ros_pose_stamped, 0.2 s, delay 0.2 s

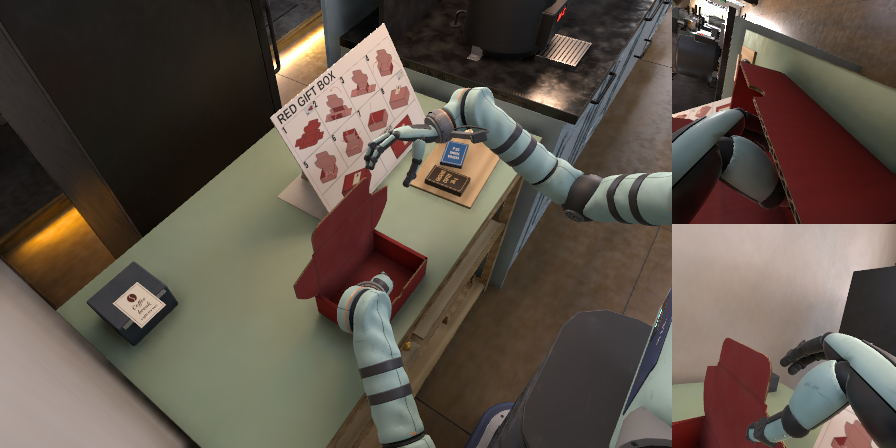R 562 -118 231, 2 78 -63, 73 42 54, 66, tips 13 0 104, 18 79 105, 3 78 105. L 517 21 16, 43 -2 -90, 1 100 -2, 40, tips 13 -13 105, 17 -65 105, 3 -66 105. Base. Camera 237 406 853, 42 -47 -78, -80 -60 -7
right_pose: {position: {x: 0.5617, y: -0.1184, z: 0.2306}, orientation: {x: -0.363, y: -0.826, z: -0.400, w: 0.163}}
right_gripper: {position: 0.0658}
right_thumb: {thumb_x: 0.0125, thumb_y: 0.0001, thumb_z: 0.1043}
right_index: {index_x: 0.0178, index_y: 0.0786, index_z: 0.1052}
right_middle: {middle_x: 0.0034, middle_y: 0.0785, middle_z: 0.1051}
left_pose: {position: {x: 0.5171, y: 0.0214, z: 0.0163}, orientation: {x: 0.000, y: 0.975, z: -0.012, w: 0.220}}
left_gripper: {position: 0.0399}
left_thumb: {thumb_x: 0.0126, thumb_y: -0.0128, thumb_z: 0.1047}
left_index: {index_x: 0.0175, index_y: -0.0649, index_z: 0.1051}
left_middle: {middle_x: 0.0034, middle_y: -0.0657, middle_z: 0.1052}
base: {forward: 0.0000, left: 0.0000, turn_left: 0.000}

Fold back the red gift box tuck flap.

right_pose: {position: {x: 0.5837, y: -0.0815, z: 0.2126}, orientation: {x: -0.349, y: -0.778, z: -0.503, w: 0.141}}
right_gripper: {position: 0.0655}
right_thumb: {thumb_x: 0.0126, thumb_y: 0.0010, thumb_z: 0.1042}
right_index: {index_x: 0.0178, index_y: 0.0787, index_z: 0.1052}
right_middle: {middle_x: 0.0035, middle_y: 0.0786, middle_z: 0.1052}
left_pose: {position: {x: 0.5171, y: 0.0220, z: 0.0069}, orientation: {x: 0.005, y: 0.976, z: 0.000, w: 0.217}}
left_gripper: {position: 0.0433}
left_thumb: {thumb_x: 0.0128, thumb_y: -0.0130, thumb_z: 0.1050}
left_index: {index_x: 0.0222, index_y: -0.0702, index_z: 0.1059}
left_middle: {middle_x: 0.0033, middle_y: -0.0652, middle_z: 0.1052}
